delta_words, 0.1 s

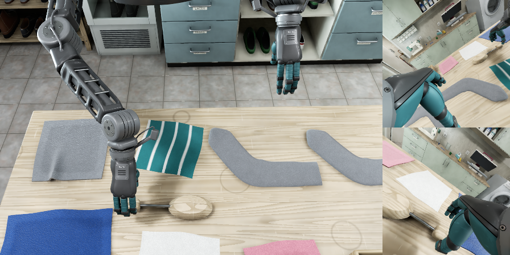R -176 863 399, 0 100 0, -2 0 -100, 65, tips 15 7 124, 21 87 125, 4 87 125, -12 88 122. L 230 677 680, 0 100 0, -4 0 100, 96, tips 15 12 123, 21 -106 124, 4 -106 125, -13 -107 122. Base. Camera 932, -2 80 59, 100 2 0

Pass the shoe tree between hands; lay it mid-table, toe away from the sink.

R left 1 down 10 near 1 close 11t500506500i500494500m500495500r500495500 L right 0 B500500500
